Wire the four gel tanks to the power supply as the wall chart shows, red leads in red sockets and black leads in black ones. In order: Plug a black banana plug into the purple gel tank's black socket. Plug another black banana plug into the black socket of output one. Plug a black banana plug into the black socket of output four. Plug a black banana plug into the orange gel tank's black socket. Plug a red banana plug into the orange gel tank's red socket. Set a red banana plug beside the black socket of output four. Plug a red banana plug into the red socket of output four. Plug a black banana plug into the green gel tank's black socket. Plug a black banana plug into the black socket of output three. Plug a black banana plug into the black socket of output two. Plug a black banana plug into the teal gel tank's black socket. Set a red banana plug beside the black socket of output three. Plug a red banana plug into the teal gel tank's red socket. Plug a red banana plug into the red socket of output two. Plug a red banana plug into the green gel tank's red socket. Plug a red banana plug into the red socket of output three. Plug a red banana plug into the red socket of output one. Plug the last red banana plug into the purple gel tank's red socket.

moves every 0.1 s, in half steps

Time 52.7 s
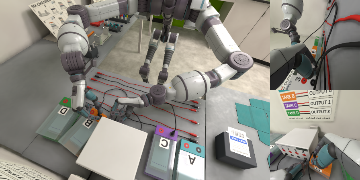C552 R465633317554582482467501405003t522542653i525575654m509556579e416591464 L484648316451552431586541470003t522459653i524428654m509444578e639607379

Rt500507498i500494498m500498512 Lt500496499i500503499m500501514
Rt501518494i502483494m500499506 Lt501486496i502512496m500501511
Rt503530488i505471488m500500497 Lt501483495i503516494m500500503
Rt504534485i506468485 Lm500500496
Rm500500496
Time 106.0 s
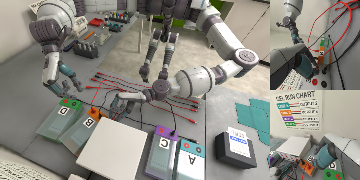C552 R445607328553583482467501406009t522537653i523579655m509554593e409578475 L486636316450552430585543470004t523460653i524427654m509445579e641601378

R480516528500494520500 L529458538t499504500i499493501m500501509
R485516528499492530500 L538448542m500499507
R488514525499490535500 L549440547t499501500m500500504e555436510
R488516525500490538500 L562434546m499500503
R489514524500490538500 L574434536501498498500m499500503
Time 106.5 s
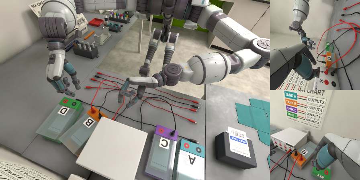C552 R440612335528595484476491403009t522537653i523579655m509554593e407576481 L499621329450551430585543471010t522463653i523421654m509446588e656588381

R490514522500490538500 L583442525502492496500m500500503
R491514520500490538500 L590450506502482492500m500500503
R493516521500490538500e497480512 L595462491501474487500m500500503
R493516521501488536500 L597474477502470486500m500500503
R491518520503488537500 L597484466503468484500e540430532
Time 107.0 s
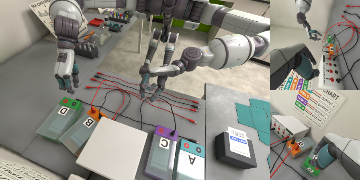C552 R436616341496599486490485402010t522537653i523579655m509554593e406572484 L525611328470555422593536489010t522464653i523421654m509446592e674570390

R492518518500490538500 L594492458503466484500e529434529
R493520519500490538500 L592498454503464484500e520450523
R493526521501490536500 L588508453503462484500e515470516
R492516516500490538500 L586506447503462484500e506470511
R494526517500490538500 L588518448503462484500e501478507
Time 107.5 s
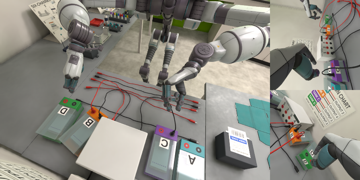C552 R432621346463591483505484401010t522537653i523579655m509554593e405571486 L551611315504559420595523521010t522464653i523421654m509446593e680558396

R495526515501490536500 L586520447501462483500e499490502
R495528515501490536500 L582528446500464485500e499502497
R495532515500490538500 L580540447502466486500e497524492
R498536514500490538500 L575556449502468486500e489534486
R499540511500490538500 L565570455501470487500
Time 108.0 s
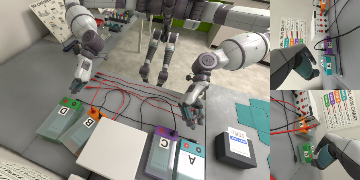C552 R430629350435573478520489403010t522537653i523579655m509554593e405573487 L574623302535559427586510550010t522464653i523421654m509446593e680562395

R499540506500490538500 L546572466500478491500
R499544506500490533500 L528572478501488494500
R502544505501494522500 L514564489e490526489
R501542503501498512500 L506550496e491516491
R500526500500498504500 L503528499
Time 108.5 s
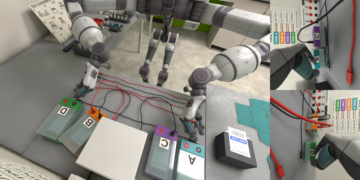C552 R429639351423558475527494404010t522537653i523579655m509554593e405578484 L580638298543558431582507557010t522464653i523421654m509446593e678569392

hold
R499498502
hold
hold
hold
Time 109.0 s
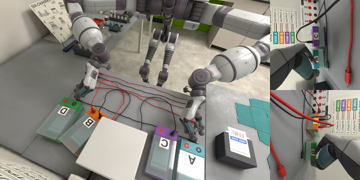C552 R429640351423558474528494404010t522537653i523579655m509554593e405579484 L580639298543558431582507557010t522464653i523421654m509446593e678569392

R500522500500502500500e503502493 L497520501
R500542500e506512487 L497540501
R501552498e507520485 L497552501
R501548498 L497548501498500499500
R501538498500500500500 L499538502
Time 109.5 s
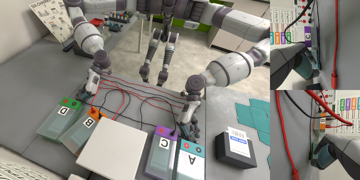C552 R429651351422558475527494404010t522537653i523579655m509554593e406582482 L580650298544557430582507557010t522464653i523421654m509446593e675573390

R500526500 L499526502
R502514501 L499514502
R501504503 L501506503
R506500511 L504500511
R511500523 L505500522
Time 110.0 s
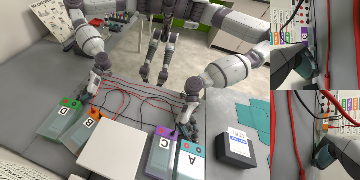C552 R430653353422558475527494404010t522537653i523580655m509554593e406585482 L580652300543557430582507557010t522464653i523421655m509446593e676576390

R515500529 L507500528
R515500529e495496511 L507500528
R513500528 L507500528
R512498526 L506498525e508496506
R508488517 L503488512
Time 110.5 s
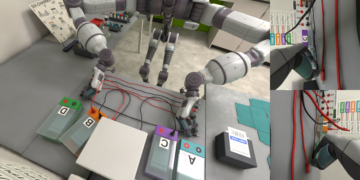C552 R434653360422558475527494404010t522537653i523580655m509554593e405584486 L582652307543557430582507557010t522464653i523421655m509446593e680576392

R502480505500504500500 L500480504500498500500
R500478496500514500500 L497478497502486501500
R501480489500526500500 L493478490500474500500
R500484487502532501500 L492484490500468500500e445488470
R498484486502534501500e528494440 L493484492500466500500e440486468
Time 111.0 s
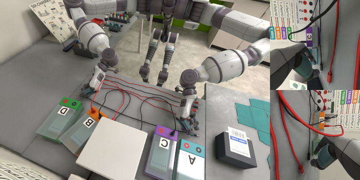C552 R434648359419558490508494400010t522537653i523580655m509554593e407583479 L581647306555558440570507571010t522464653i523421655m509446593e673574389

R499480488500534500500e530492439 L493478492500466500500
R501478489499534502500e531492442 L493478492501466498500
R501480489499532502500 L493482490501466498500
R499482488500532500500 L493482490498468499500
R499484488502534501500 L493482490498468499500
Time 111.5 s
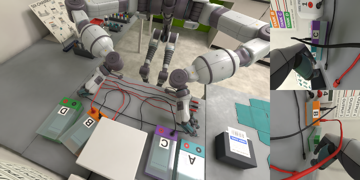C552 R433642358420558515477494403010t522537653i523580655m509554593e415582465 L580641304571558459545507589010t522464653i523421655m509446593e658572383

R499482488502532501500 L493482490501470498500
R501488494501518503500 L496488494501480498500
R501496498499506502500 L498496499
hold
hold
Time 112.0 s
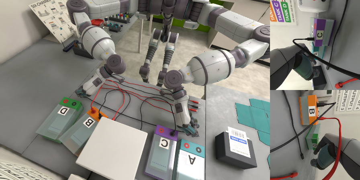C552 R433640357422557525466494406010t522537653i523580655m509554593e420582458 L580639304576557468534507594010t522464653i523421655m509446593e651572380

hold
R497520501500502500500t500503500i500499500e502502496 L505522503500510500500
R497538503500504500500t500502500 L511540505500520500500i500499500e537508511
R498546504502506501500t500507499i500495499m500500499 L517550506500524500500t500496499i500504499m500500499e542512513
R498542504500506500500t500501500i500499500m499500500 L514544504499522502500t499500500i500500501m499500500e538512513
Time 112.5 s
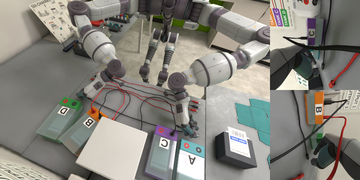C552 R433647357422557527464494407006t522540653i523578655m509554592e421585457 L581646304571557459545507589009t522463653i523421654m509446593e657574382

R498538504t500502500i500499500 L509540504502514501500i500500501m500500501
R499528502t500508498i501493498m500500498 L504528502t500494499i501505499m500500499
R500524500t500499500i500499500m500500501 L500522500t500500501i500502500m501500500
R500514500 L498514499i500501500
R502508501t500494501i500504501 L500508500t501495499i501507498m500500499
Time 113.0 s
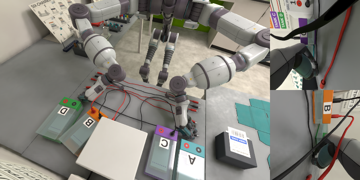C552 R433654358423557528462494408002t521542653i524576654m508554593e422588456 L582653304569557455550507586006t520461653i524424655m509446592e659577382

Ri500502501 Lt501500500i500499500m499500500
Rt501496501
Lt501502501m500500501
Li499497501
R498502499t502498500 Lt502502501
R498500499
R498498499
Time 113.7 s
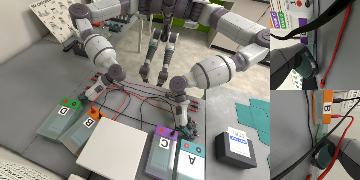C552 R433654358423557528462494408006t520539653i524577655m508554593e422588456 L582653305569557455550507586005t520460653i523422655m509446593e659577382

Rt502499501 Li500501500
Rt502500501 Lt503502501
Lt503503501
Rt502501500 Li500501499
Rt501503500i500497500 Lt502499500i500504499
Rt500507500i500494500 Lt502495500i501506500
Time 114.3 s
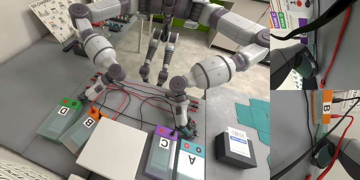C552 R433654358423557528462494408005t522540654i524575655m508554593e421588456 L582653305569557455550506586004t520460653i524425655m509446593e659577382

Ri501494500 Lt501495500i500504500
Rt500507500i501493500 Lt501494500i501505500
Rt500504499i501496499 Lt501497499i501505499
Rt501510496i501490496m500500497 Lt502490497i502511497m500500497
Rt502516494i503484494m500499496 Lt502484494i503518493m500501496
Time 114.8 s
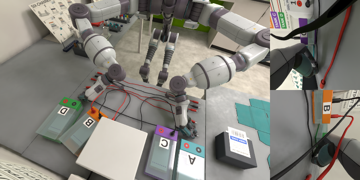C552 R433654358423557528462494408000t521545654i524571655m508554591e421588456 L582653304569557455551507586000t521455653i524427655m509446591e659577382

Rt502518493i503482493m500499496 Lt503482493i504520492m500500496
Rm501500496 Lt503482494i504520493m500500496
Rt503518494i503482493m501500496 Li503519493m500500496
Ri503482493m500500496 Lm500500496
R501500498m500500496 Lm500500496
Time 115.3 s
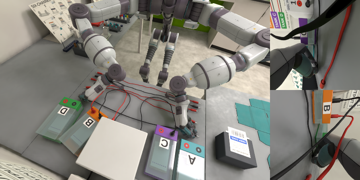C552 R433654358423557528462494408000t521545653i524570655m509553585e421588456 L582653304569557455550507586000t520455653i524429655m509446585e659577382

Rt503519494i503481493m500500496
Rm500500496 Lm500500496
R501496498m500501497 L500500500
R503490499 L499494502
R503486499m500501498 L497488501t504482494m500499498
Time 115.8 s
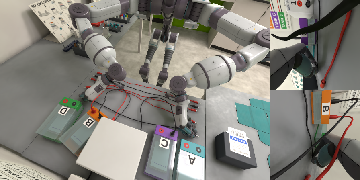C552 R433652358423557528462494408000t521545653i524571655m509555580e421588456 L582653305569557455550507586000t520455653i524429655m509446580e659577383

R503484499 L497482501t504488497i502513496
L497488501t503492498i501508498m500499498
R502496501 Lm500499499
R500500500
hold
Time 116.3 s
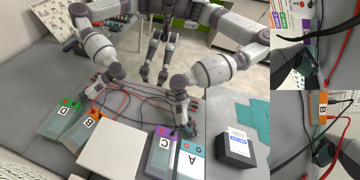C552 R433650358423557528462494408000t521545653i524571655m509555579e421587456 L582651305569558456550506586000t520456653i524429655m509444578e659576383

R500498500 L500498500
R503486503 L500484504
R507472508 L499470511
R511462518e494478508 L502460523e515478507
R514460531e490474513 L508458535e521476512
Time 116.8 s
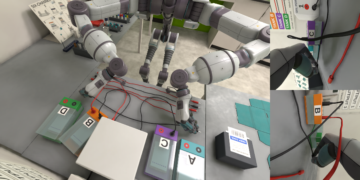C552 R435644360423557527463494407000t521545653i524571655m509555579e420584457 L582644308568558455551507586000t520456653i524429655m509444578e661574384

R515462538t504519493m500501500 L512464541e525482512
R516470541 L513472543t503490497i502509497e525488512
R519476540 L513476543t503488496i502511496e519484511
R518482542 L513480543t503486496i502513496
R517484543 L512484545t503488496i501511496
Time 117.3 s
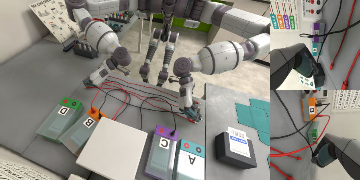C552 R440637372423557527463494407000t521545653i524571655m509556579e417579463 L585637320568558455551507586000t521455653i524429655m509444578e668569387

R517488543 L514490546t503487496i502512496
R516486541 L515486544t503485495i502514495
R516488542 L515488544t503486496i502512496e520490509
R517490543e492498512 L514490546t503485495i502514495e516490508
R517490545502502501500e496490509 L513490548t504483494i503516494e515496509
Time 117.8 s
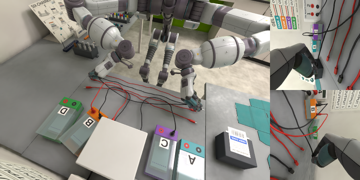C552 R445634383423557527463494407000t521545653i524571655m509556579e414580467 L589634333568558455551507586000t521455653i524430655m509444578e674569390

R516484541e496484509 L512486545t504481493i503518493e515494509
R517494543e497472507 L517494545t504483494i503516494e516496508
R518492542e504450502 L515492544t503485495i502514495
R518490542e506440501 L514494546t503487496i502512496
R520492542 L514494546t503492498i501507498
